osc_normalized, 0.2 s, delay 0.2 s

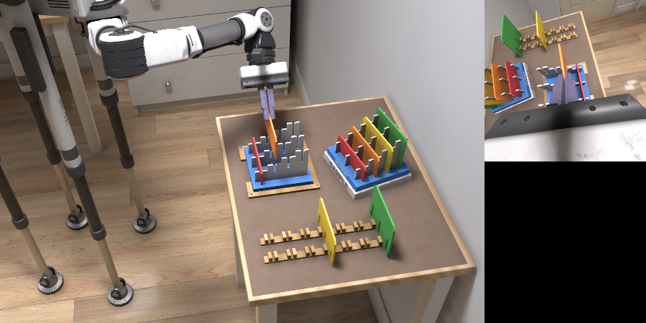R 686 -181 967, 22 -69 -68, -95 -31 1, 3. Base. Camera 813 -1211 1881, -13 68 -72, 99 16 -3

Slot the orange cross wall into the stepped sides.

[-0.003, -0.001, -0.061, 0.000, 0.000, 0.000, 1.00, 0.000, 0.000, 0.000]
